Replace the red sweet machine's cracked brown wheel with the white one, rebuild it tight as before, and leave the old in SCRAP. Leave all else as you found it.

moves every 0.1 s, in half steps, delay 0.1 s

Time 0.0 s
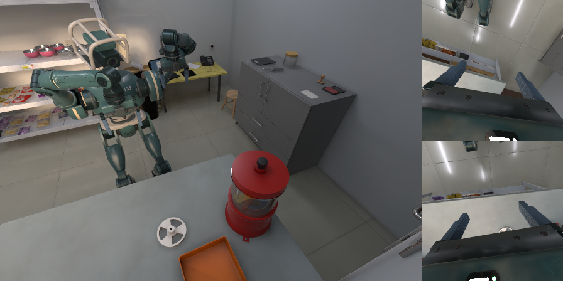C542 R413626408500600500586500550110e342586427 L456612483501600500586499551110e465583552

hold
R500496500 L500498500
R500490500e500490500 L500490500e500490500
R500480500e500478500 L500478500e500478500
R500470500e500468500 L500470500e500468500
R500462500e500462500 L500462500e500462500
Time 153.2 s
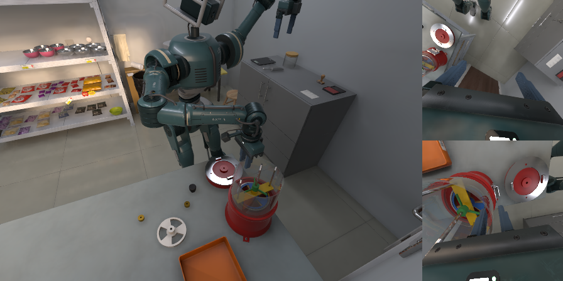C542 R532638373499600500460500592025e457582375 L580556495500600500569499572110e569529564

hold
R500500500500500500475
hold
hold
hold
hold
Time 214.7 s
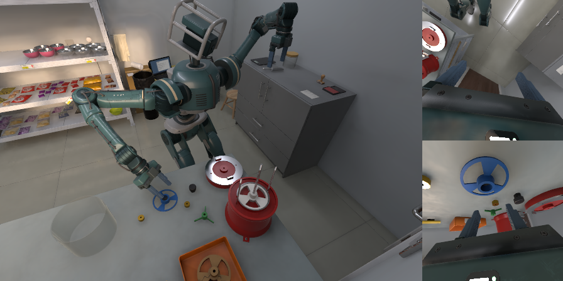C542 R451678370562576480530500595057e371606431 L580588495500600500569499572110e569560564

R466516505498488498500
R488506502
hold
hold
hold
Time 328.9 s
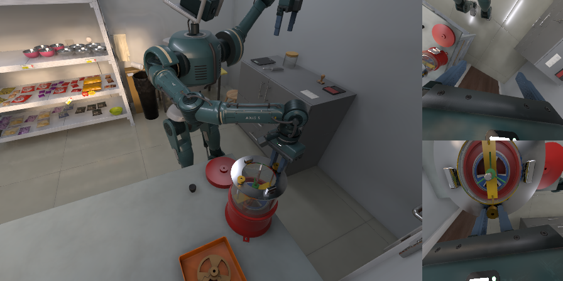C542 R556629361500600499454500589024e486586386 L580553495500600500569499572110e570526564

R498502500500594500500
R498502500500594500500
R498502500500596500500
R498504500500594500500
R498504500500594500500
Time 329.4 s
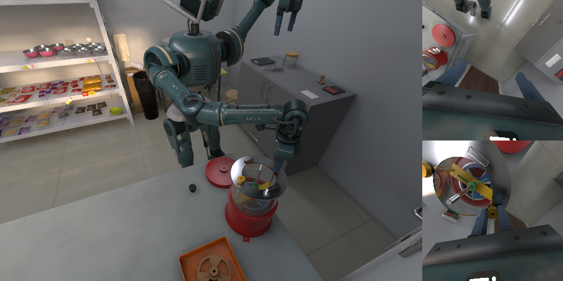C542 R556629361500600499541501591024e487588387 L580553495500600500569499572110e570526564

R498502500500594500500
R498502500500594500500
R498504502500594498500
R498504502500594498500
R498504502502594500500
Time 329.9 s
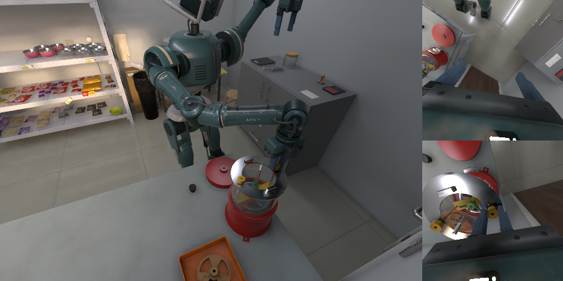C542 R556629361500600499597500526024e488590387 L580553495500600500569499572110e570526564

R498502502502594500500
R498502502502596500500
R498504502502596500500
R498504502500594500500
R498502502500594500500
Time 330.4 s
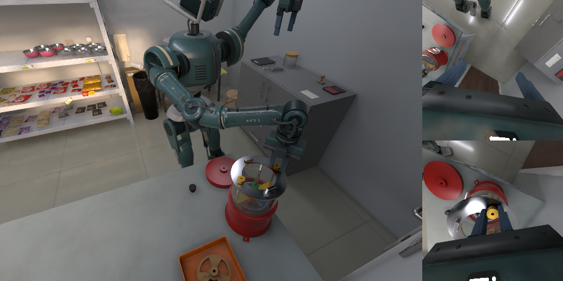C542 R556629361500600500580500440024e489592388 L580553495500600500569499572110e570526564

R498502502500594500500
R498504502500594500500
R498504502500576500500
R498504500500538500500
R498504500500512500500
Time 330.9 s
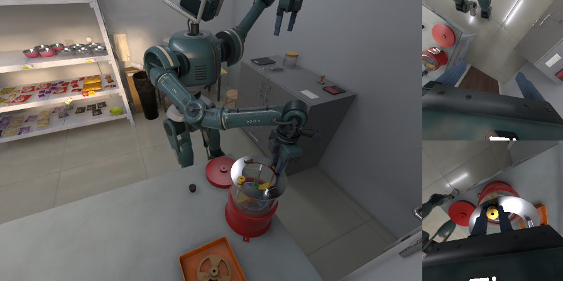C542 R556629361500600500516500401024e490595390 L580553495500600500569499572110e570526564

hold
hold
R500500500
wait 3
R500500500500500500510
hold
hold
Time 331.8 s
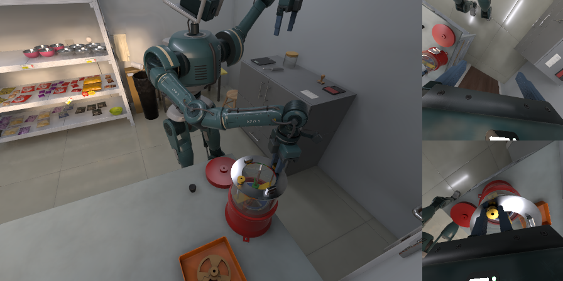C542 R556629361500600500513500401025e490595390 L580553495500600500569499572110e570526564

R500500500
R500500500500486500500
R498502500500448500500
R498504500500414500500
R500502500500400500500
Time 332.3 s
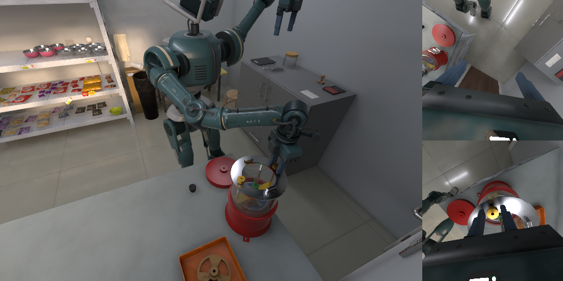C542 R556629361500600500531500405034e490595390 L580553495500600500569499572110e570526564

R502500500500396500500
R500500500500396500500
R498500500500398500500
R500500500500396500500e493488493
R500500500500396500500
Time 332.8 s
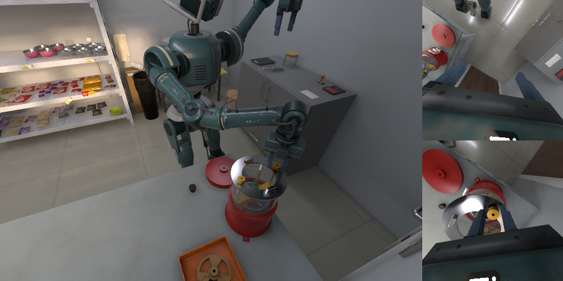C542 R556629361500600500596500471034e489594389 L580553495500600500569499572110e570526564

R500498500500398500500
R500500500500398500500
R500500500500396500500
R500500500500396500500
R500498500500396500500
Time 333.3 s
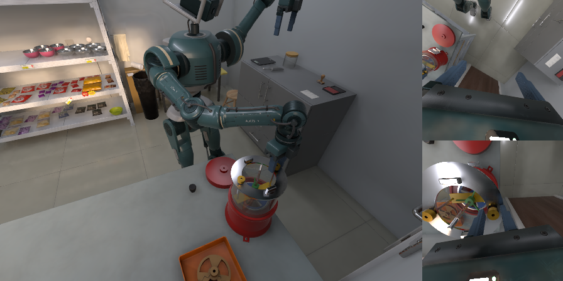C542 R556629361500600500577500564034e487591388 L580553495500600500569499572110e570526564

R500498500500396500500e497488496
R500500500498396500500
R500502500498398500500
R502500500500396502500
R500498500500396502500
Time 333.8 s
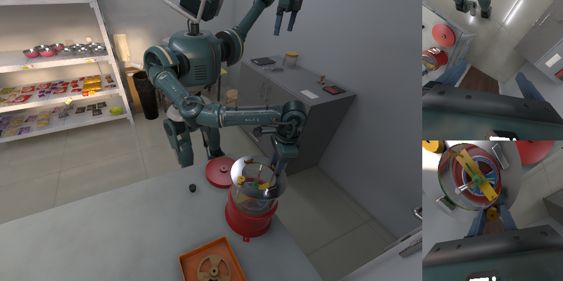C542 R556629361500600499489501599034e487589387 L580553495500600500569499572110e570526564

R500500502500398500500
R500500500500398500500
R500500500500398500500e493490497
R500500500500396500500
R500500500500398500500
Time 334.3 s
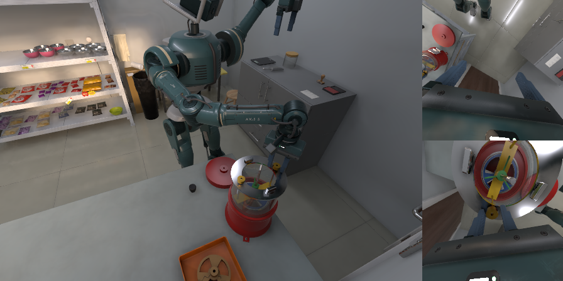C542 R556629361500600500411500546034e487587386 L580553495500600500569499572110e570526564

R500500500500396500500
R500500500500398500500
R500500500500398500500
R500500498500398500500
R500500498500410500500
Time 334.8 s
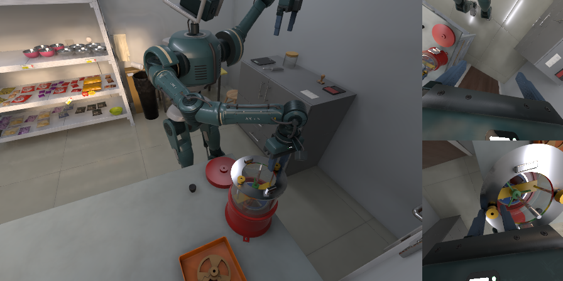C542 R556629361500600500412500452034e486587386 L580553495500600500569499572110e570526564

R500500500500448500500
hold
hold
R500500500500500500466
hold
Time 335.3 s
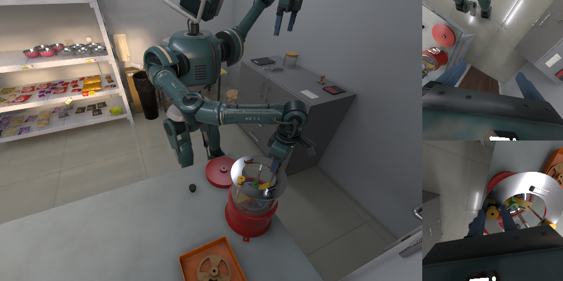C542 R556629361500600500440500420034e486586386 L580553495500600500569499572110e570526564

hold
hold
hold
hold
R500500500500514500500e496494499
R500500500500554500500
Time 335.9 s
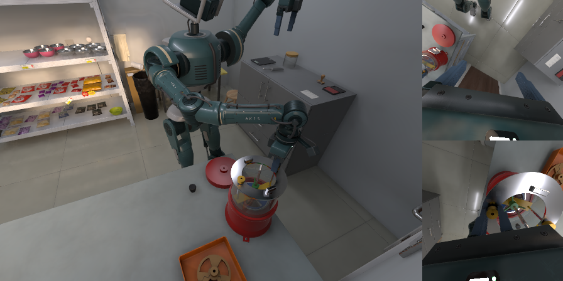C542 R556629361500600500440500420024e486586386 L580553495500600500569499572110e570526564

R500500500500588500500
R500500500500600500500
R500500500500602500500
R500500500500604500500
R500500500500604500500e500498500
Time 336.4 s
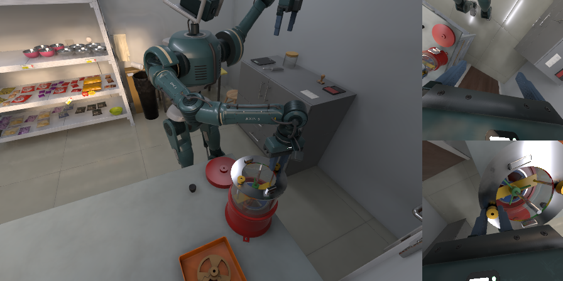C542 R556629361500600500401500483024e487587386 L580553495500600500569499572110e570526564

R498500500500604500500
R498500500500604500500
R498500500500602500500
R498500500500602500500
R498500500500602500500
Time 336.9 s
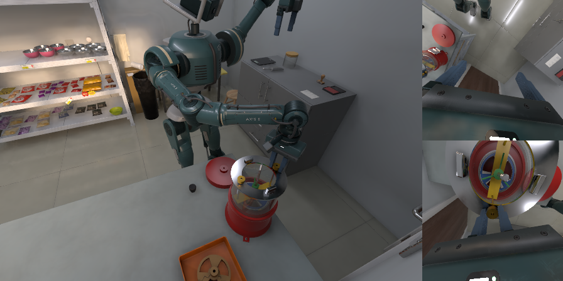C542 R556629361500600500432500573024e487588387 L580553495500600500569499572110e570526564

R498500500500604500500
R496500501500604500500
R496500501500604500500
R496500503500604500500e500502498
R496500503500604500500
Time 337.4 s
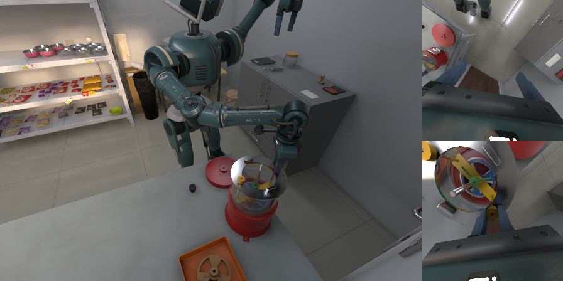C542 R556629361500600500522500598024e488590387 L580553495500600500569499572110e570526564

R496500503500602500500
R496500503500602500500
R496500503500604500500
R498500502500604500500
R499500504502604500500
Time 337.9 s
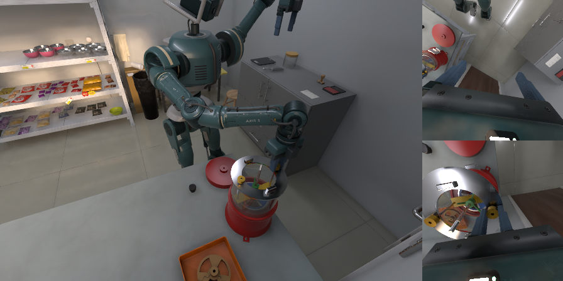C542 R556629361500600499593500536024e488591388 L580553495500600500569499572110e570526564

R499500504502604500500e498502500
R499500504500602500500
R499500504500602500500
R499500504500602498500
R501500504500604498500
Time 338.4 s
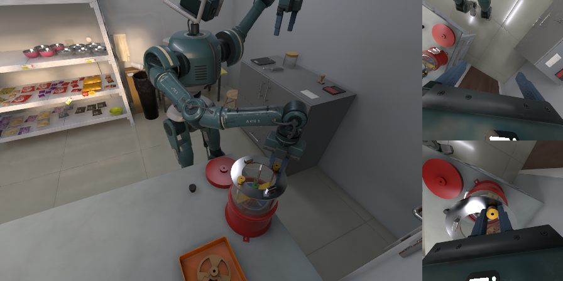C542 R556629361500600499582500442024e489593389 L580553495500600500569499572110e570526564

R500500502500602500500
R500500502500590500500
R500500502500552500500
hold
hold
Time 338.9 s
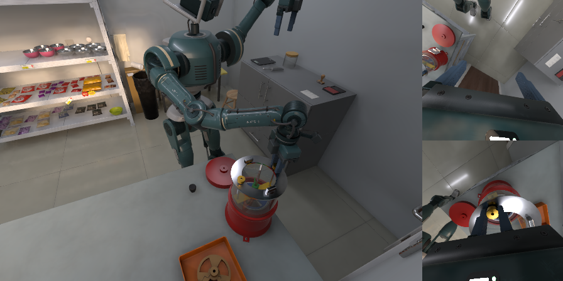C542 R556629361499600499514500401024e490595390 L580553495500600500569499572110e570526564

R500500502500500500510
hold
hold
hold
R500500500500498500500
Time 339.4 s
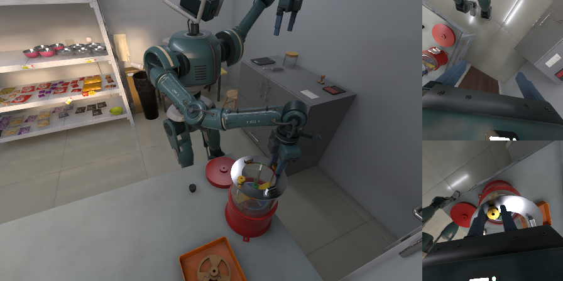C542 R556629361499600499513500401034e490595390 L580553495500600500569499572110e570526564

R500500500500468500500
R500500500500426500500
R500500498500404500500
R500500500500398500500e493486491
R500500500500398500500
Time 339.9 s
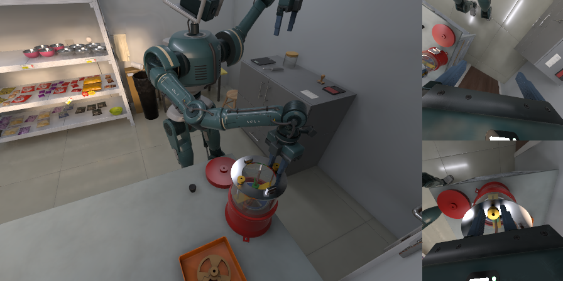C542 R556629361500600499556500417034e490595390 L580553495500600500569499572110e570526564

R500500500500398500500
R500500500500396500500
R500498500500396500500
R500500500500398500500
R500500500500398502500
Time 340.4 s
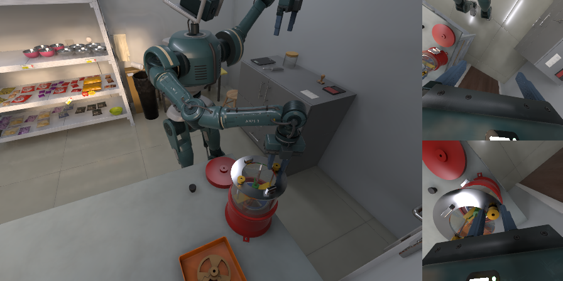C542 R556629361500600499600500501034e488592388 L580553495500600500569499572110e570526564

R500500500500396502500
R500500500500396500500
R500500498500398500500e493488495
R500500500500398500500
R500500500500396500500
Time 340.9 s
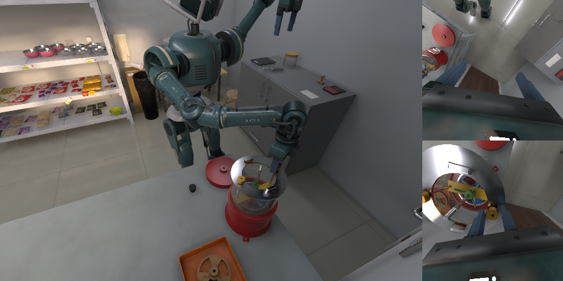C542 R556629361500600499555500584034e487590387 L580553495500600500569499572110e570526564

R500500500500396500500
R500498500500398500500
R500500500500396500500
R500500500498396500500
R500500500498398500500
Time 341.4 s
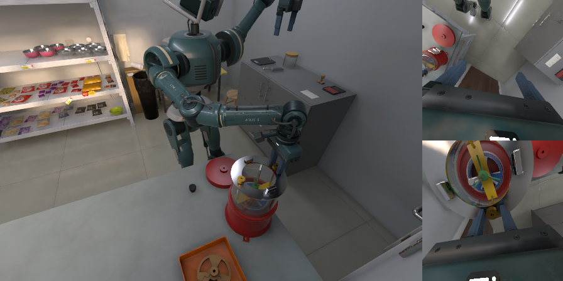C542 R556629361500600500461500592034e487589387 L580553495500600500569499572110e570526564

R500500500500398502500e500490500
R500500500500396502500
R500500500500396500500
R500500500500398500500
R500500500500398500500
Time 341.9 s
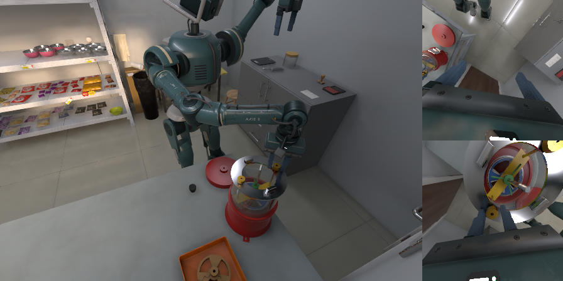C542 R556629361500600500402500518034e487587386 L580553495500600500569499572110e570526564

R500500500500396500500
R500500500500396500500e497488496
R500500500500398500500
R500500500500428500500
R500500500500470500500
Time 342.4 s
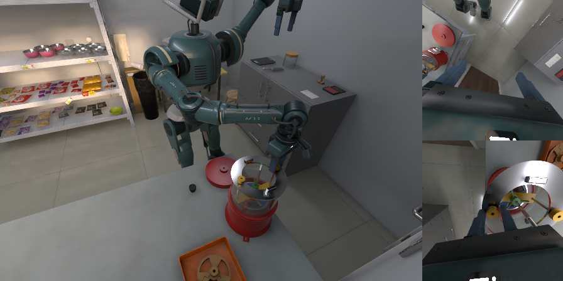C542 R556629361500600500430500429034e486585386 L580553495500600500569499572110e570526564

hold
R500500500500500500466
hold
hold
hold
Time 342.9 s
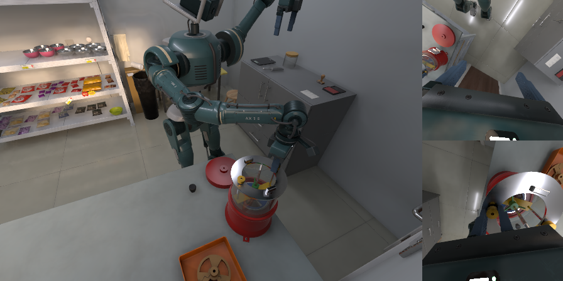C542 R556629361500600500440500420024e486585386 L580553495500600500569499572110e570526564

R500500500500502500500
R502500500500532500500
R502500500500574500500
R500500500500596498500
R500500500500602500500
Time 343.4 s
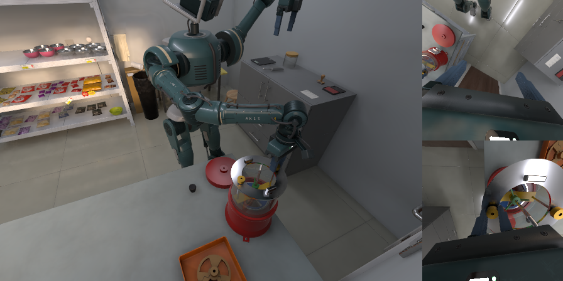C542 R556629361500600500415499447024e486586386 L580553495500600500569499572110e570526564

R500500500500604500500
R500500500500604500500e500502502
R500500500500604498500
R500500500500604498500
R498500500500604500500
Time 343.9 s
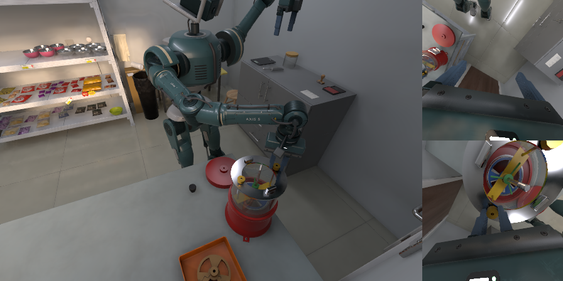C542 R556629361500600499409500541024e487587386 L580553495500600500569499572110e570526564

R498500500500602500500
R498500500500604500500e500502500
R498500500500604500500
R498500500500602498500
R496500501500602498500
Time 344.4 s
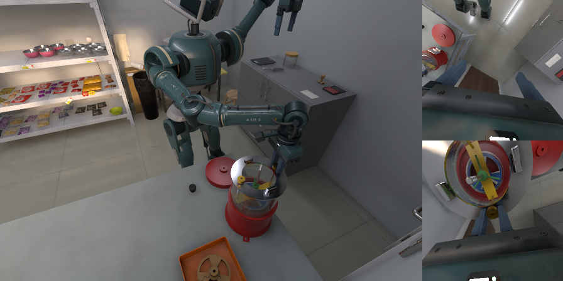C542 R556629361500600500483500599024e488588387 L580553495500600500569499572110e570526564

R496500503500604500500
R496500503500604500500
R496500503502604500500e500504500
R496500503502602500500
R497500505502602500500
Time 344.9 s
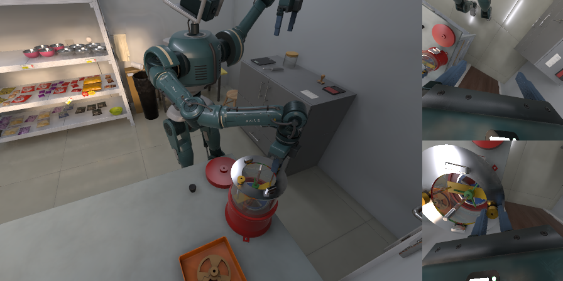C542 R556629361500600499573500568024e487591387 L580553495500600500569499572110e570526564

R497500505502602500500
R499500504502602500500
R499500504502604500500e502502502
R499500504502602500500
R499500504502602498500
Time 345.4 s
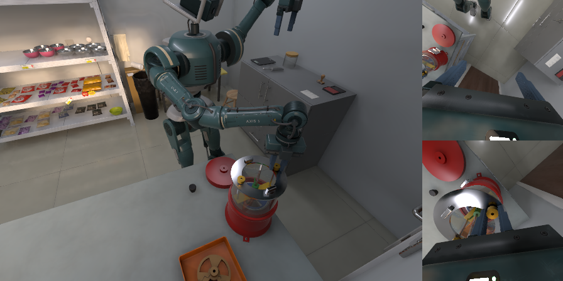C542 R556629361500600499597500477024e488592388 L580553495500600500569499572110e570526564

R501500504502604498500
R501500504500604500500
R501500504500602500500
R501500504500602500500
R501500504500572500500
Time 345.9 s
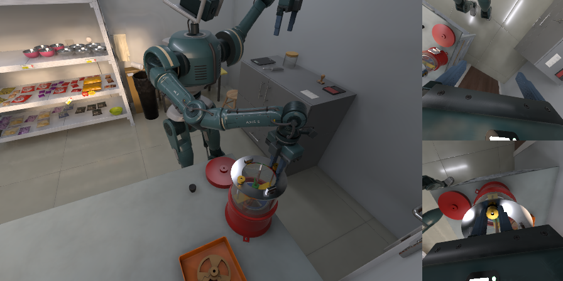C542 R556630361500600499536500407024e490595390 L580553495500600500569499572110e570526564

R500500502500530498500
hold
R502500502500500500500
hold
hold
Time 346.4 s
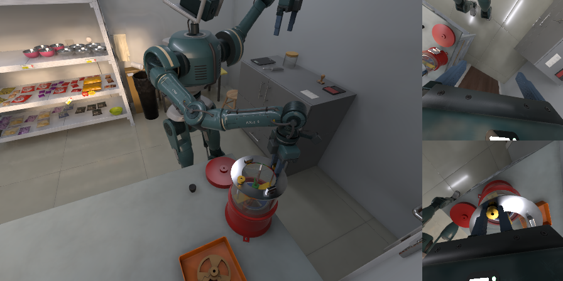C542 R556630361500600499513499401024e490596390 L580553495500600500569499572110e570526564

R500500502500498500510
hold
R500500502500500500500
R500500500
R500500500500498500500
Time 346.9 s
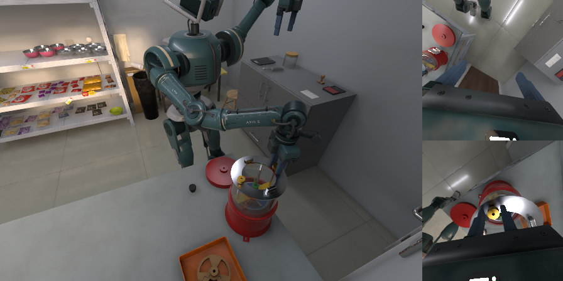C542 R556630361500600500514500401034e490596390 L580553496500600500569499572110e570526564

R500500500500468500500e495492495
R500500500500428500500
R500498498500404500500
R500500500500396500500
R500500500500398500500
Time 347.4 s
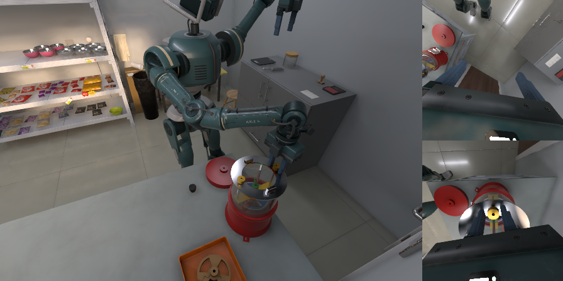C542 R556629361500600500564500423034e489594389 L580553495500600500569499572110e570526564

R500500500500398500500
R500500498500398500500
R500500500500396500500e493486493
R500500500500398500500
R500500500500398500500
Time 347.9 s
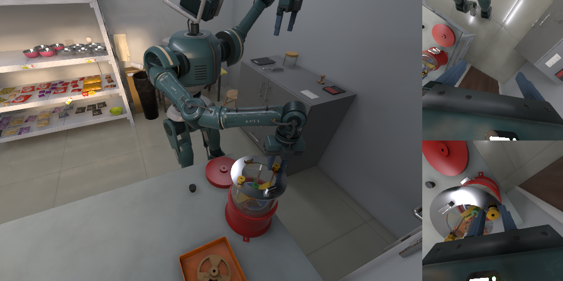C542 R556630361500600500599500510034e488592388 L580553495500600500569499572110e570526564

R500500500500396500500
R500498500500396500500
R500498500498396500500
R500500500498396500500
R500502500500398502500
